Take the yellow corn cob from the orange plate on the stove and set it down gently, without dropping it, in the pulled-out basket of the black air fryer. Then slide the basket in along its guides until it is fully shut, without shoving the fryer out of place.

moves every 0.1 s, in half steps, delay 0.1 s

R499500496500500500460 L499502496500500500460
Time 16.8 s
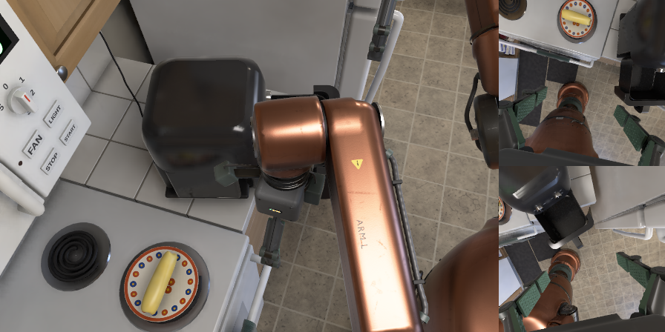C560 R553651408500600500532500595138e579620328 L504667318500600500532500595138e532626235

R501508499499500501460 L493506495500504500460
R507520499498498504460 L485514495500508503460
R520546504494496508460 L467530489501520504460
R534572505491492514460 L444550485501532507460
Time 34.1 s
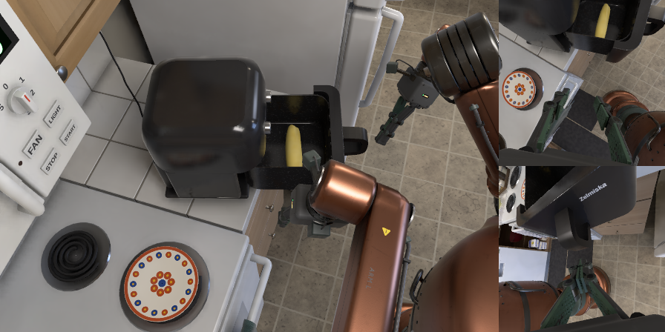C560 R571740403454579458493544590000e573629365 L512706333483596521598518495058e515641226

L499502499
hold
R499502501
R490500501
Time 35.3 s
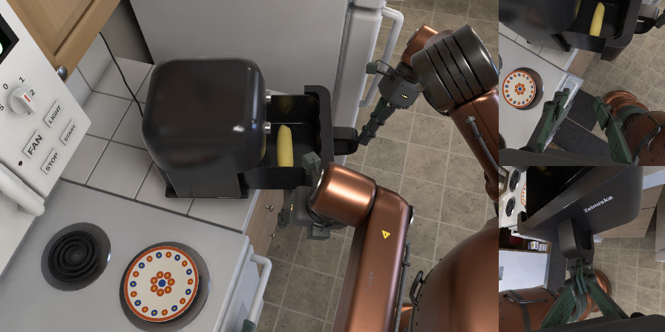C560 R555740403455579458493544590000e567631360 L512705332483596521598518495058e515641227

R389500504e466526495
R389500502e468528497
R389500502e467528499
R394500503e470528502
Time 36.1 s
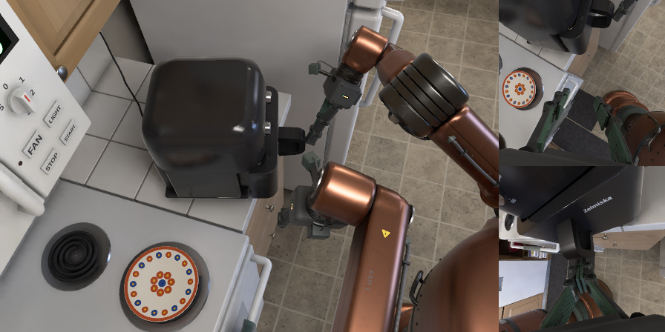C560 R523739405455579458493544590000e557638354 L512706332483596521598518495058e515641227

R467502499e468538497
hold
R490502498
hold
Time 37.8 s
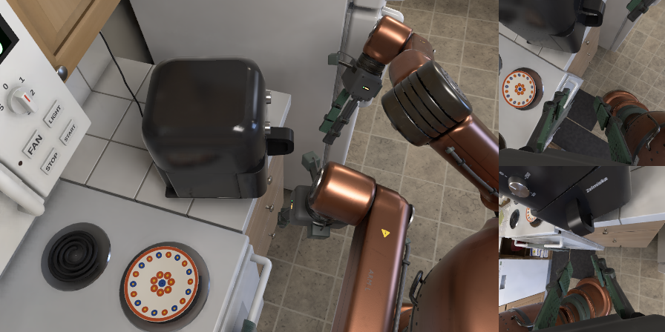C560 R536731404454579459494543590050e558637350 L512705332483596521598518495058e515641227

hold
hold
hold
hold
L500502500
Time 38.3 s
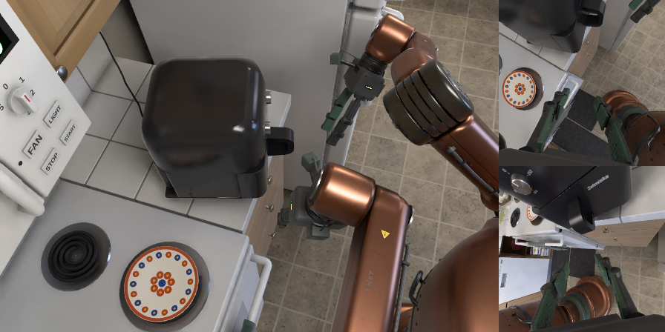C560 R537731404454579458493544590060e558636350 L512705332483596521598518495058e515641227

hold
R499498496
hold
hold
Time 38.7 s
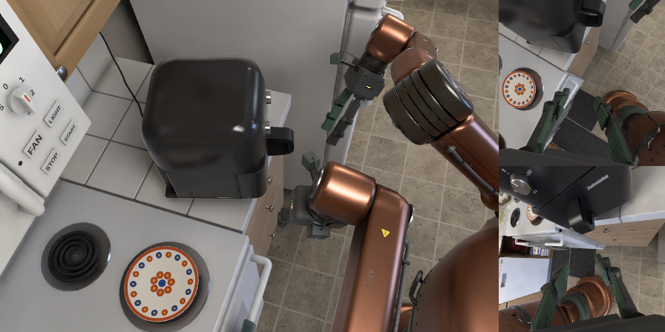C560 R537731404454579458493544590060e558636350 L512706333483596521598518495058e515641227

R499500496
hold
hold
hold
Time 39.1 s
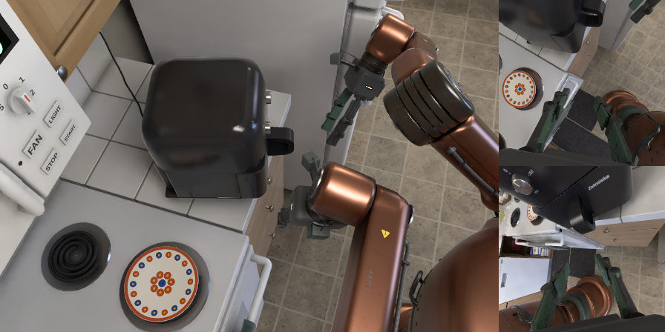C560 R537730404454579458493544590060e559636350 L512705332483596521598518495058e515641227

hold
hold
hold
hold
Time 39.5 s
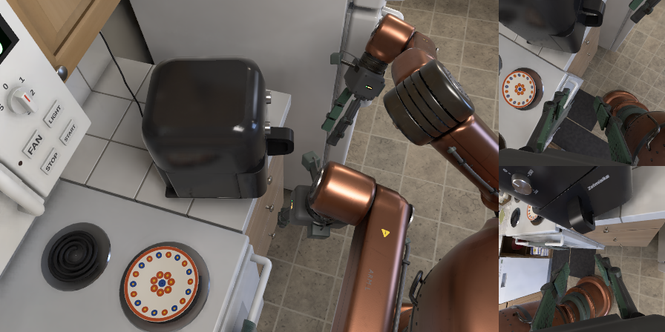C560 R537731404454579458493544590060e559636350 L512706333483596521598518495058e515641227

hold
hold
hold
hold
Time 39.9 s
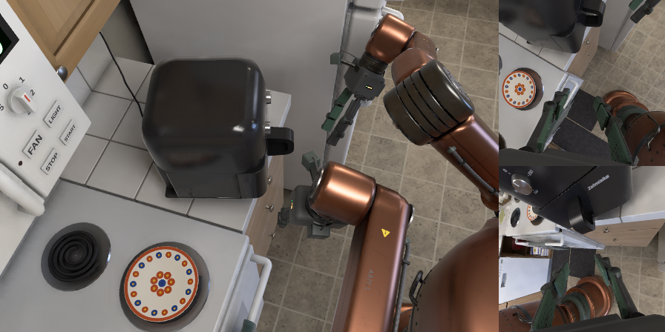C560 R537731404454579458493544590060e559636350 L512705333483596521598518495058e515641227

done
